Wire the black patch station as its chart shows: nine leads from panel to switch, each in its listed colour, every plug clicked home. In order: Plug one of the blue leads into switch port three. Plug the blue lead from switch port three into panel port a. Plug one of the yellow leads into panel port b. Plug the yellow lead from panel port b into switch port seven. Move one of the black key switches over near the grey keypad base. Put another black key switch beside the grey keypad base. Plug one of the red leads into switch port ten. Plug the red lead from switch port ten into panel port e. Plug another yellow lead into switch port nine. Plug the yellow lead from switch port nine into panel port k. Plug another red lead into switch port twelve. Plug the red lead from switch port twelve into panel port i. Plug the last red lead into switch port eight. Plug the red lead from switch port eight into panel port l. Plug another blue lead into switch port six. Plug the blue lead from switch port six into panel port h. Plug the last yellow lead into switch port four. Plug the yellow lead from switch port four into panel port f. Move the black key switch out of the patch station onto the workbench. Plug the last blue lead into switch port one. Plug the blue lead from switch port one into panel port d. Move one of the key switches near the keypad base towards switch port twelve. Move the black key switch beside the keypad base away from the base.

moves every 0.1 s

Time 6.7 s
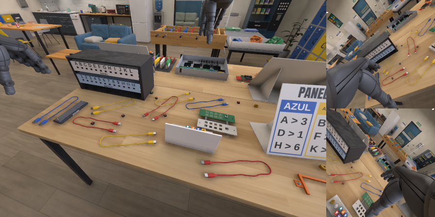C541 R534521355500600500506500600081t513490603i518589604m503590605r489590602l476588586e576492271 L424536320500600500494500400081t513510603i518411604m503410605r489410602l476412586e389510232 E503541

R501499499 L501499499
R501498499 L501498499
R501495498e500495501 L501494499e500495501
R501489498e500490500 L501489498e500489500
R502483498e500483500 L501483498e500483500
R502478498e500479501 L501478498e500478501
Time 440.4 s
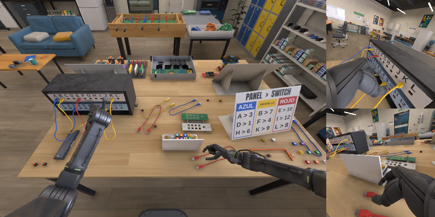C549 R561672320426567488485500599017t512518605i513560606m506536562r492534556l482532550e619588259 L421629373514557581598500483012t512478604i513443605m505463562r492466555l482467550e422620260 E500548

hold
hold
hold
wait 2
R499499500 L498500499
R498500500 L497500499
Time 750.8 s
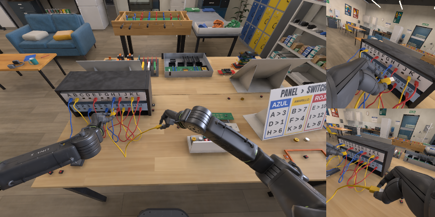C549 R501618331448585491483500598003t513528604i513549605m506538553r491535547l482535542e591607277 L442615342543554572586500448003t512472604i513450605m506462552r491464547l482465543e383583256 E500548

R479503502500503500500 L457501503496488502500
R478503503500503500500 L456502504496488502500
R478503503500503500500 L458504505496488502500
R479503503500503500500 L461505506496488502500
R479503502500503500500 L464506508496488502500
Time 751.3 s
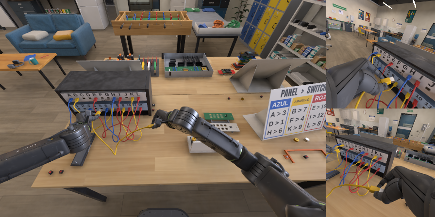C549 R491620333448585493487500599003t513528604i513549605m506538553r491535547l482535542e581610280 L423617345529560575593500464003t513472604i513450605m506462552r491464547l482465543e380577253 E500548

R479503502501503501500 L467507509496488502500
R479504503501503501500 L471507510495489502500e503501508
R479504503501503500500 L475509511495489502500
R479504503500503500500 L479510513496489501500
R479503502500503500500 L481514514496489501500
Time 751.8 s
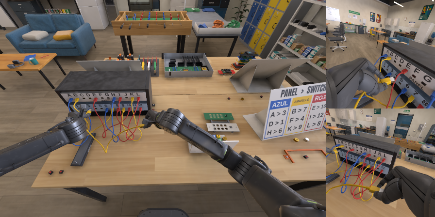C549 R482622335447585496491500600003t513528604i513549605m506538553r491535547l482535542e571612282 L410621350515566574598500481003t513472604i513450605m506462552r491464547l482465543e381578256 E500548

R479503502500503500500e482497510 L482518516496490501500
R479503502500503500500e486491514 L483522516496491501500
R479503503500503500500e488488517 L485526517496491501500
R479503503500503501500e487488516 L486529518496491501500
R480503503500503501500e484492511 L489532519496491500500
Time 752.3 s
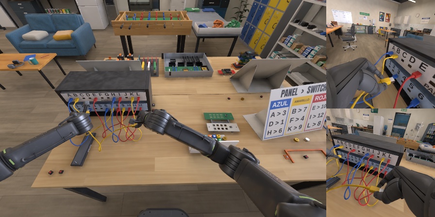C549 R472624337447585498496500600003t513528604i513549605m506538553r491535547l482535542e564608287 L402632358503570571600500495003t513472604i513450605m506462552r491464547l482465543e387586262 E500548

R481503502501503500500e481496506 L491532519496492500500
R487501501e485498503 L495522513497494500500
R494500499500501500500 L499511505
R499499499
hold
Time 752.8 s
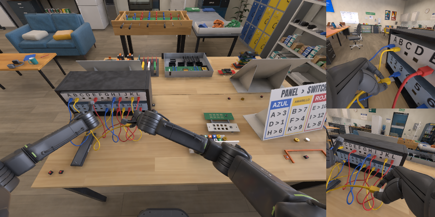C549 R466625337447585499499500600003t513528604i513549605m506538553r491535547l482535542e560607289 L399641363498573568600500503003t513472604i513450605m506462552r491464547l482465543e393591267 E500548

hold
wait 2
R502500499
L502498499
hold
R502499499
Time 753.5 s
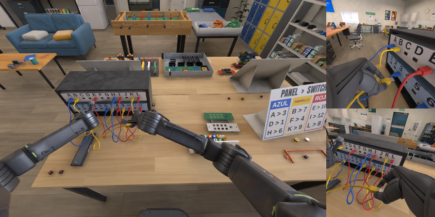C549 R466625338447585499499500600003t513528604i513549605m506538553r491535547l482535542e560607289 L399641363498573568600500503003t513472604i513450605m506462552r491464547l482465543e393591268 E500548

hold
hold
hold
R508502494501504500500 L500505507501500500500
R515506489501508500500 L500511514502500500500
R521509485500511500500 L500516521
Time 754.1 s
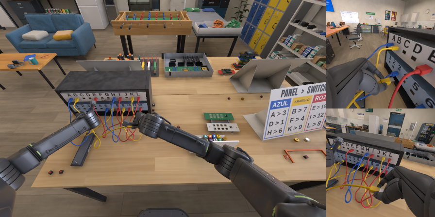C549 R470626336447585503504499600003t513528604i513549605m506538553r491535547l482535542e561609287 L399643366498572569600500503003t513472604i513450605m506462552r491464547l482465543e395593269 E500548

R522509484500512501500 L500517523503500501500
R520508485500511501500 L499516521
R516507487500509500500 L499513516
R510504491 L499507509501499500500
hold
